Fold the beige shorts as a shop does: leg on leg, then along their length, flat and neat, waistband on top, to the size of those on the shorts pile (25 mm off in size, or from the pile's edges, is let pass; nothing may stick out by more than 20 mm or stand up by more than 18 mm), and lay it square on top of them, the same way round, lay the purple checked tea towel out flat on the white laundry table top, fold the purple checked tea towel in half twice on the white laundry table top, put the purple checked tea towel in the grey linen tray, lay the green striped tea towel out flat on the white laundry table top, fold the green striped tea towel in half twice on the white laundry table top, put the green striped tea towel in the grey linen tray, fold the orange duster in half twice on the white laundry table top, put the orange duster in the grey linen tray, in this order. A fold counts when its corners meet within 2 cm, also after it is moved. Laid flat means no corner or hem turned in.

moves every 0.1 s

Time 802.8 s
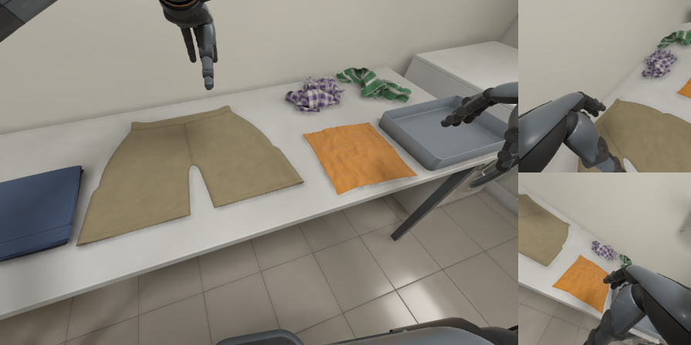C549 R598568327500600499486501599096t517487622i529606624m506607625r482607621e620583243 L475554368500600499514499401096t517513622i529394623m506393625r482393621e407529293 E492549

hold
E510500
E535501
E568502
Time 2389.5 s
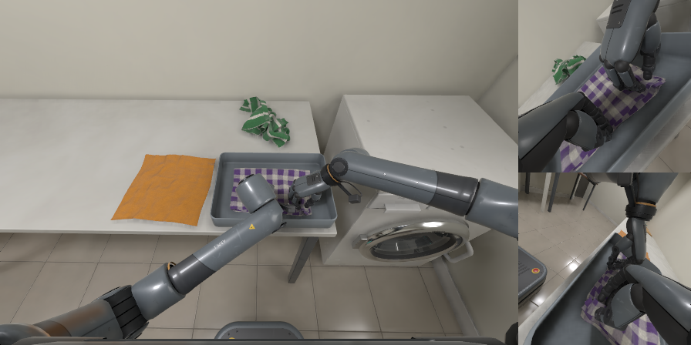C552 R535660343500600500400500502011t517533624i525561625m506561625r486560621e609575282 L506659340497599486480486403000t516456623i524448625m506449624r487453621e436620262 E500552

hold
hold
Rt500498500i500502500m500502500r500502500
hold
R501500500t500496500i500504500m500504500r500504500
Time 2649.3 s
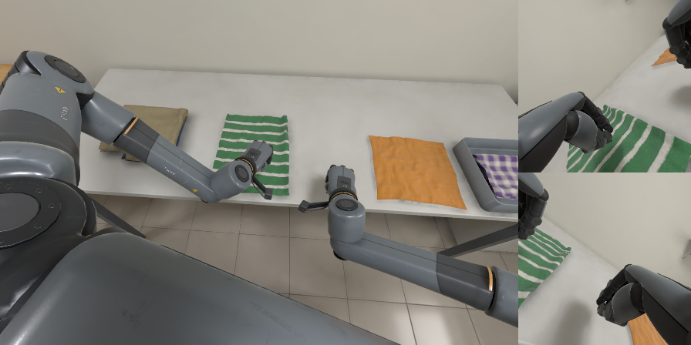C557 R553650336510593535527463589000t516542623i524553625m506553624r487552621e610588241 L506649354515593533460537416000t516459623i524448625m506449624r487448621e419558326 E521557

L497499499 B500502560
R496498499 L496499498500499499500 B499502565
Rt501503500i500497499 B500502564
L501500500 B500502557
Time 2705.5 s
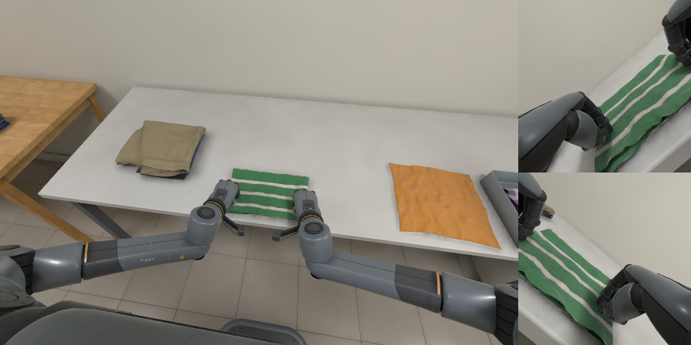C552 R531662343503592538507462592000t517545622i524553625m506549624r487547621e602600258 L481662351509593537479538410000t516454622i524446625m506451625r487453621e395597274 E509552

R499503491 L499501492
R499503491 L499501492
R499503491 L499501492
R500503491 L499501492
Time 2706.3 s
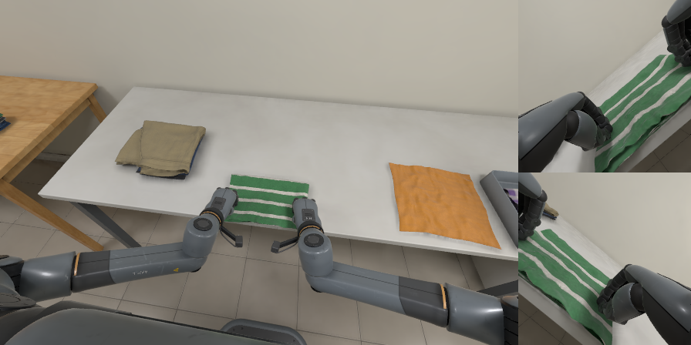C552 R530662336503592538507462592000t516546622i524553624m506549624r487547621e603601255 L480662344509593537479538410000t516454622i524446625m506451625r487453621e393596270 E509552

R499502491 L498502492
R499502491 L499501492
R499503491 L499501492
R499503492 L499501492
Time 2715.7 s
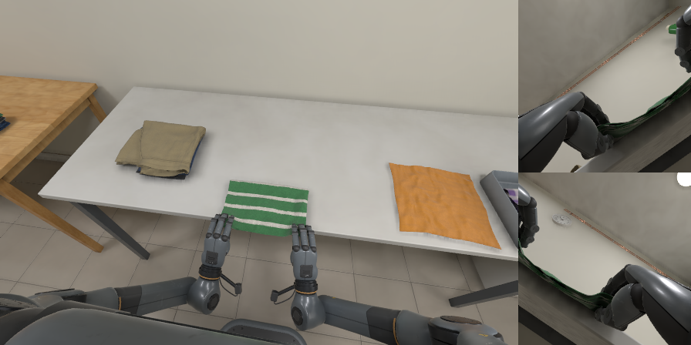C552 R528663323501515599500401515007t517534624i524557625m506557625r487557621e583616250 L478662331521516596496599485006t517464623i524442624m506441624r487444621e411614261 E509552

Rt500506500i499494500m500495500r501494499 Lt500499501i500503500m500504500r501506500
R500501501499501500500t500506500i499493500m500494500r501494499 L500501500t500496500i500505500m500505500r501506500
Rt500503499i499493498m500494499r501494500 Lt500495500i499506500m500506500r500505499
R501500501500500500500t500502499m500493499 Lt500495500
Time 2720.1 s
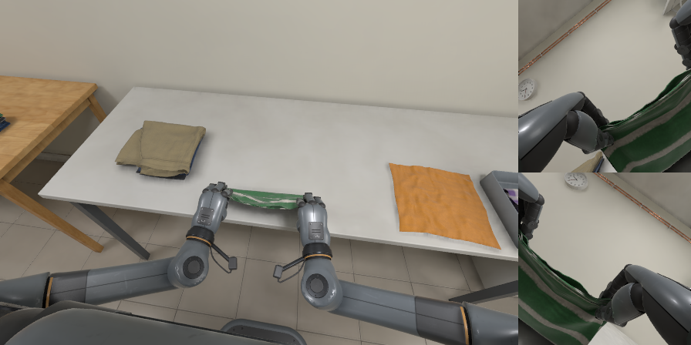C552 R529635330502561580502420561001t516535625i524552625m506553625r487548622e608599248 L479634338517561578487580441000t516464625i524448625m506447626r487452621e387593261 E509552

R501480509491500500500 L502480509491500502500
R501480509491500500500e506490507 L502481509491500502500
R501481509490500500500e506490509 L501482510490499502500
R501483509489500500500e504491508 L501483509489499502500
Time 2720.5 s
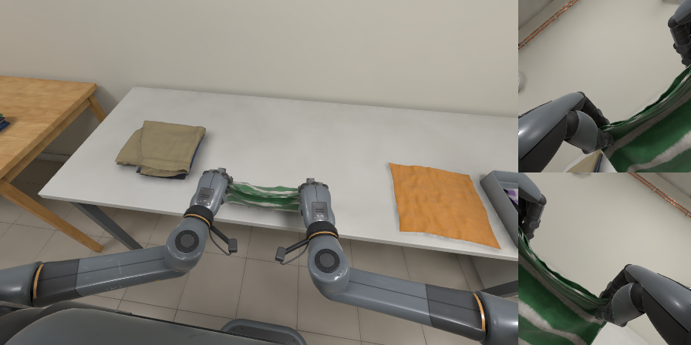C552 R530628334502570571502429570001t516535625i524552625m506553625r487548622e611595251 L479627342515570569485571431000t516464625i524448625m506447626r487452621e385590263 E509552

R501484509488500500500e503492508 L501483509489500503500
R501484508488500501500e502491510 L501484508488500503500
R501485507488501501500 L501485508488500502500
R501485508488501500500 L501485508488500502500e500487518
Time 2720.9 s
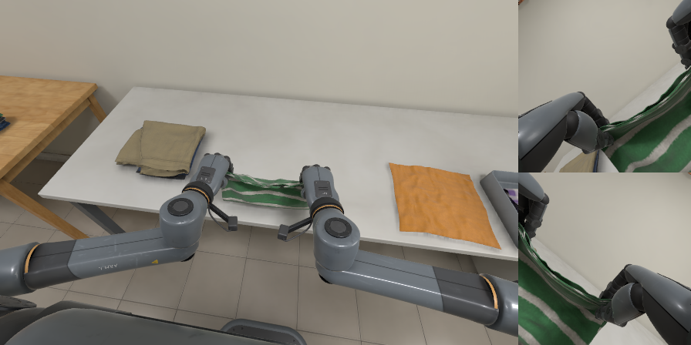C552 R530620338501583555503445583001t516535625i524552625m506552625r487548622e612591255 L480619346512583554482555419000t516464625i524448625m506447626r487452621e385585268 E509552

R501485508488500500500 L501485508488499503500e501487520
R501484507488500500500 L501485508488499503500e502487520
R501483506489500500500 L501484507490500502500
R500482506491500500500 L501482506491500502500
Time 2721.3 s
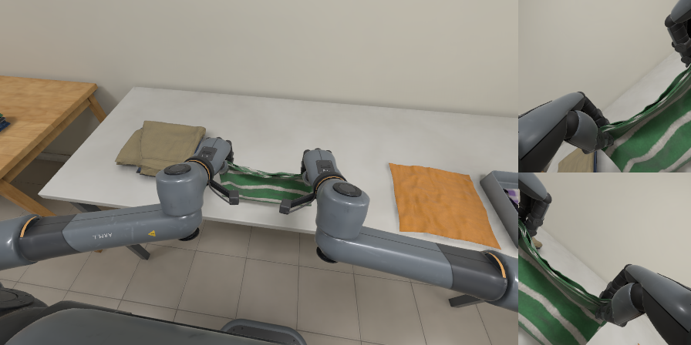C552 R531614340501592539503461592001t516535625i524552625m506552625r487548622e612586261 L480613348509592539480540410000t516464625i524448625m506447626r487452621e385580276 E509552

R501481506493500500500 L501480505492500502500
R501480505494500500500 L501480505494500501500
R500480504495500500500 L501480504495500501500
R500482503495500500500 L500482503496499501500
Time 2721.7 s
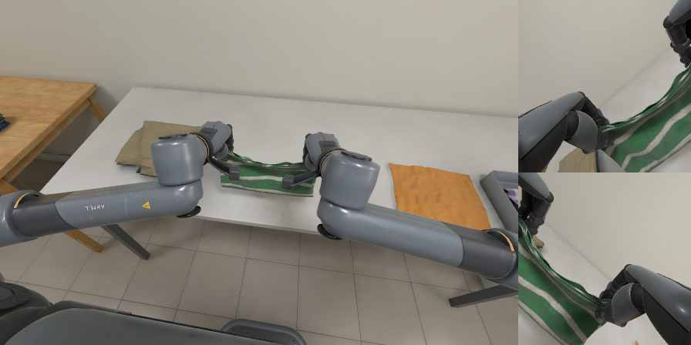C552 R531606342501595530503470595001t516535625i524552625m506552625r487548622e611583266 L480605350507595529479530407000t516464625i524448625m506447626r487452621e386575282 E509552

R500486502496500500500 L500485502497500501500
R500490501498500500500e500492507 L501490502497500501500
R500494501 L500494501e501494505
hold
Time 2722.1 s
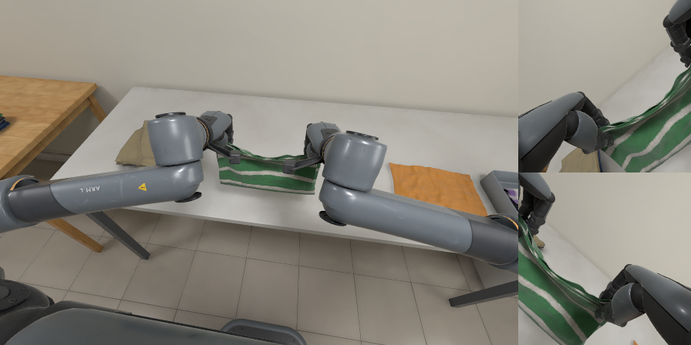C552 R531601343501597526503474596001t516535625i524552625m506552625r487548622e611579269 L481600351505597525479526406000t516464625i524448625m506447626r487452621e387572285 E509552

hold
R500500499
hold
hold
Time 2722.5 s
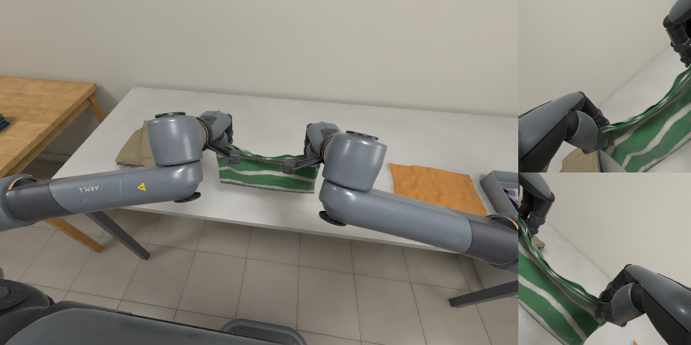C552 R531601343501596526503474596001t516535625i524552625m506552625r487548622e611579269 L480600351505597525479526406000t516464625i524448625m506447626r487452621e387572285 E509552

R500500500499500500500 B500500498
B500500493
B500500485
B500500477
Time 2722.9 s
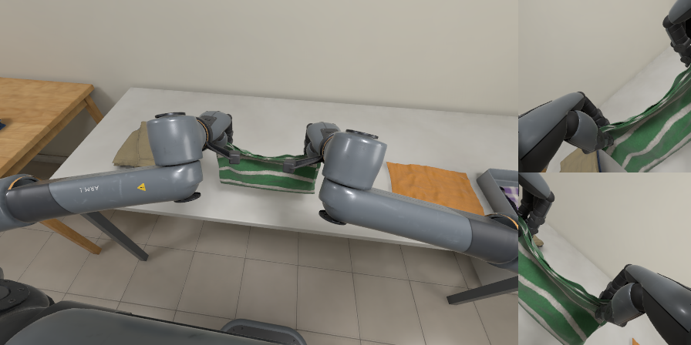C552 R531601343501597525503475597001t516535625i524552625m506552625r487548622e612579269 L481600351505597525479526406000t516464625i524448625m506447626r487452621e387572285 E509552

R502500500 L502500500 B500500471
B500500465
B500500458
B500500452
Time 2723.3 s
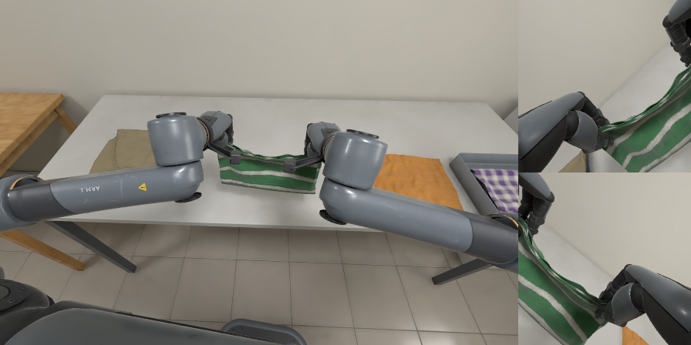C552 R531601343501597525503475597001t516535625i524552625m506552625r487548622e611579269 L481600351505597525479526406000t516464625i524448625m506447626r487452621e387572285 E509552

R501500499 B500500447
B500500443
L501499500 B500500437
B500500432
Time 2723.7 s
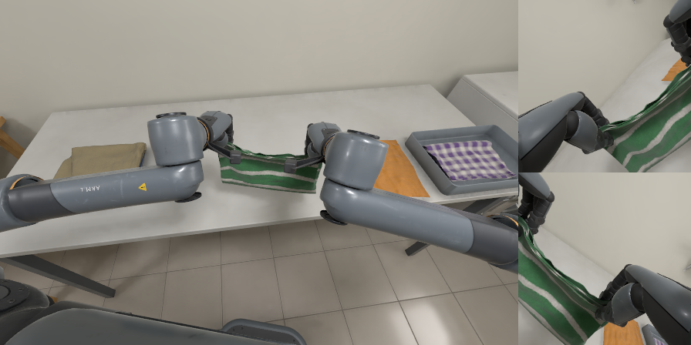C552 R531601343501597525503475597001t516534625i524552625m506552625r487548622e612579269 L481600351505597525479526406000t516464625i524448625m506447626r487452621e387572286 E509552

L501500499 B500500428
L501500499 B500500424
B500500422
B500500419
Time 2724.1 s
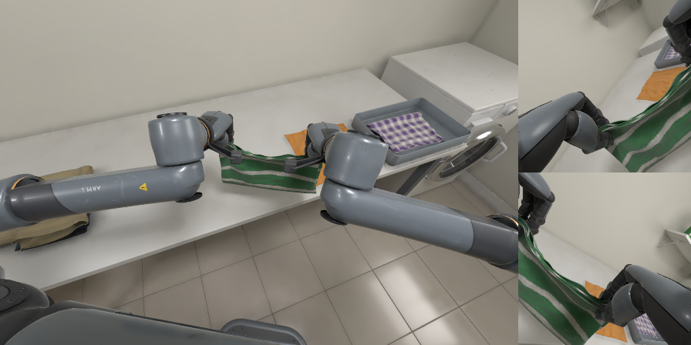C552 R531601343501597525503475597001t516535625i524552625m506552625r487548622e612579269 L481600351505597525479526406000t516464625i524448625m506447626r487452621e387572286 E509552

L500499500500501500500 B500500417
R501499499 B500500417
L500500499 B500500416
B500500416
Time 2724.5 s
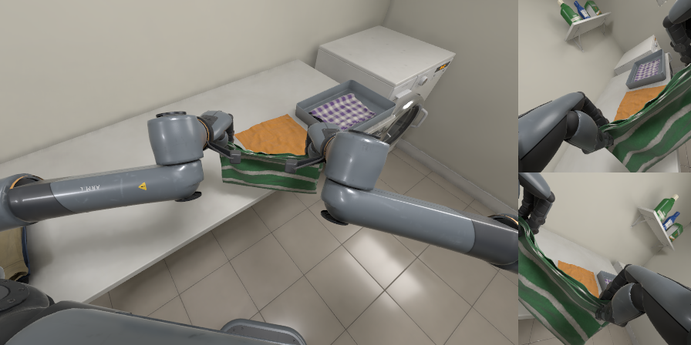C552 R532601343501597525503475597001t516535625i524552625m506552625r487548622e612579268 L481600351505597525478526406000t516464625i524448625m506447626r487452621e387572285 E509552

B500500417
B500500417
B500500420
B500500422
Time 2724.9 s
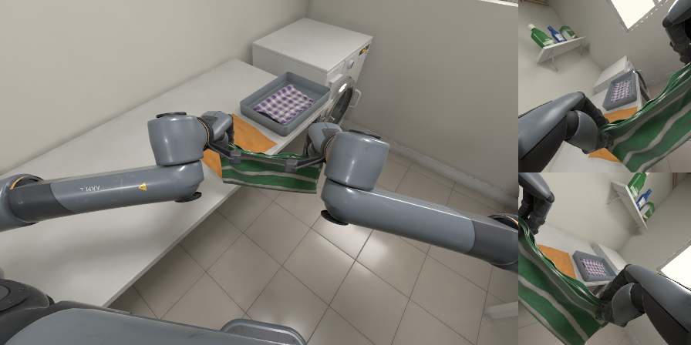C552 R532601343501597525503475597001t515535625i524552625m506552625r487548622e612579268 L481600351505597525478526406000t516464625i524448625m506447626r487452621e387572285 E509552

B500500426
R499500500 B500500429
B500500434
B500500439
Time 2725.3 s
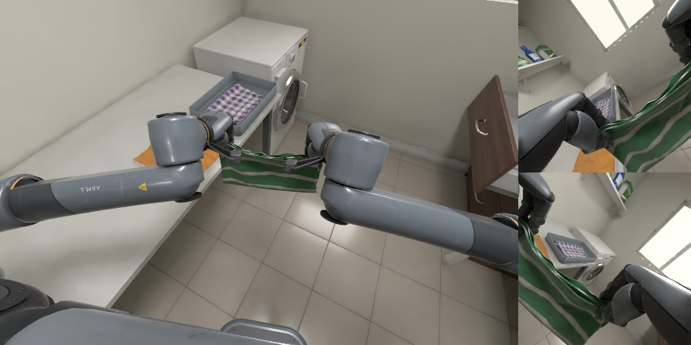C552 R531601343501597525503475597001t515535625i524552625m506552625r487548622e613579266 L481600351505597525478526406000t516464625i524448625m506447626r487452621e389572288 E509552

B500500443
B500500448
B500500454
B500500461
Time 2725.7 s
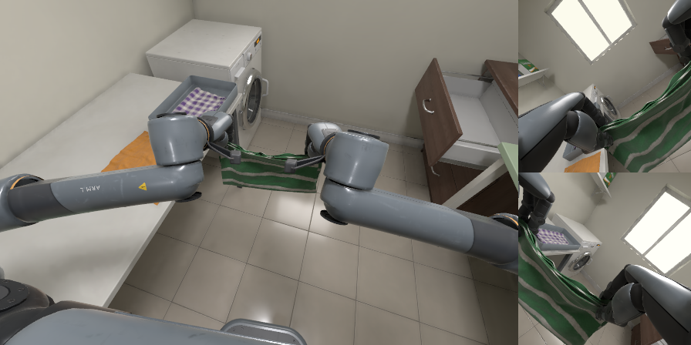C552 R531601343501597525503475597001t515535625i524552625m506552625r487548622e611579269 L481600351505597525478526406000t515464625i524448625m506447626r487452621e387572286 E509552

L498500500 B500500468
B500500474
R498500500 B500500481
L499499500500499499500 B500500488
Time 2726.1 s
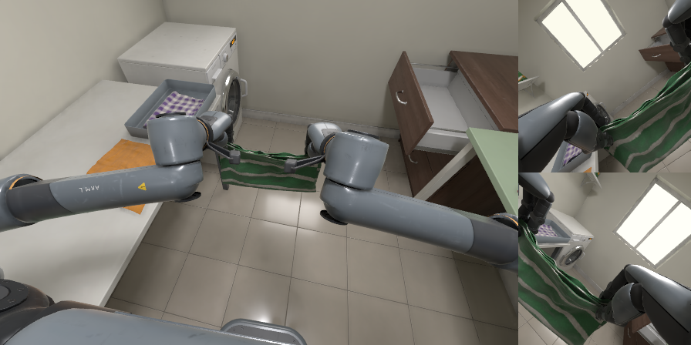C552 R531601343501597525503475597001t515535625i524552625m506552625r487548622e611579269 L481600351505597525478526406000t516464625i524448625m506447627r487452621e387572285 E509552

B500500495
L499500499500500500500 B502500499
B506500500
B511500500
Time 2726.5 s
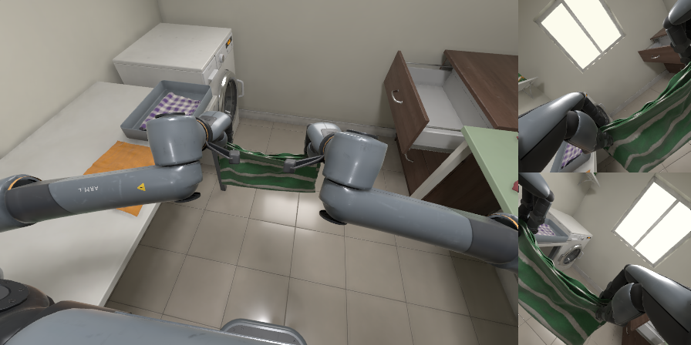C552 R531601343501597526503474597001t515535625i524552625m506552625r487548622e612579270 L481600351506597525479526406000t516464625i524448625m506447627r487452621e387572286 E509552

B516500500
B522500501
B527500501
R500500501 B531500501
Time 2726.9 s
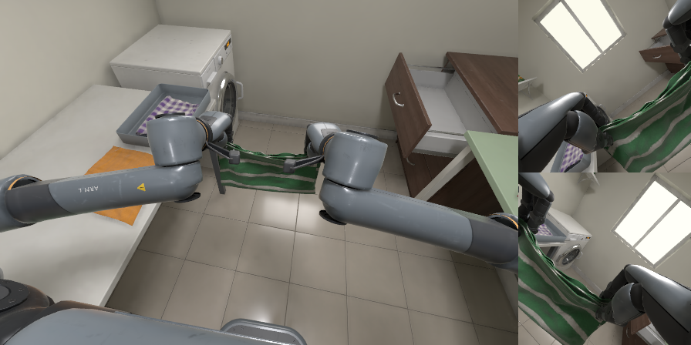C552 R531601343501597526503474597001t515535625i524552625m506552625r487548622e611579269 L481600351506597525479526406000t516464625i524448625m506447627r487452621e387572285 E509552

B535500500
B540500500
B544500500
B548500500
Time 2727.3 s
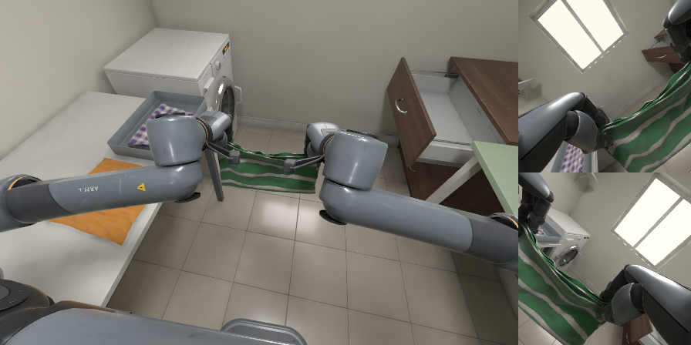C552 R531601343501597526503474597001t515535625i524552625m506552625r487548622e611579270 L481600351506597525479526406000t516464625i524448625m506447627r487452621e387572286 E509552

B552500501
B556500501
B559500501
B561500500
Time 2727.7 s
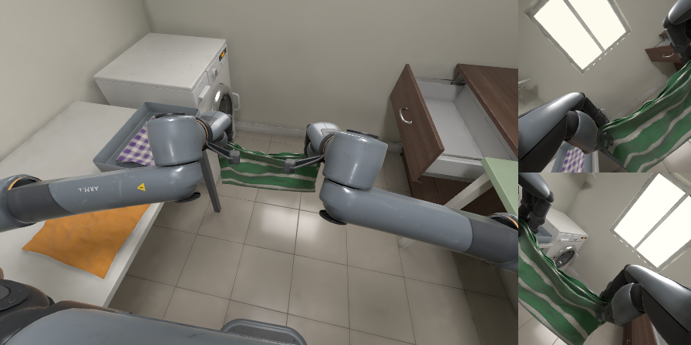C552 R531601343501597526503474597001t515535625i524552625m506552625r487548622e611579269 L481600351506597525479526406000t516464625i524448625m506447627r487452621e387572285 E509552

B564500500
B566500500
B569500501
B571500501
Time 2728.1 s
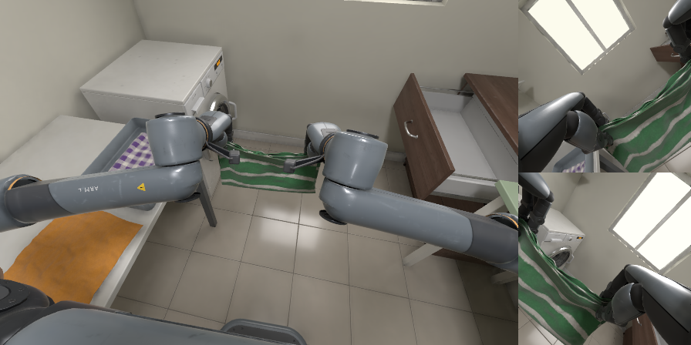C552 R531601343501597526503474597001t515535625i524552625m506552625r487548622e611579270 L481600351506597525479526406000t516464625i524448625m506447627r487452621e387572286 E509552

B571500501
B573500500
B573500500
B573500501
